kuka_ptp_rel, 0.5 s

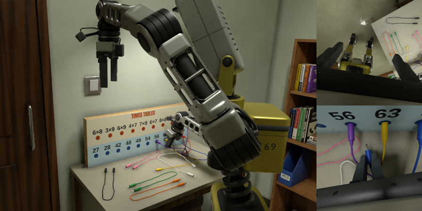R joints -20 33 56 86 40 -76 -11, 228 -675 53, 33 -26 -91, -61 -79 0, 11. L joints 144 -4 -116 59 -30 99 -126, 401 -42 523, 0 0 -100, 0 -100 0, 110. Torso joints 463. Base. Camera 176 805 668, 8 -97 -25, -100 -9 3

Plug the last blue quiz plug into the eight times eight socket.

R: PTP_REL {A1 0.66, A2 5.36, A3 5.30, A4 9.08, A5 -2.62, A6 -14.08, A7 14.28}
R: GRIP(0.4)
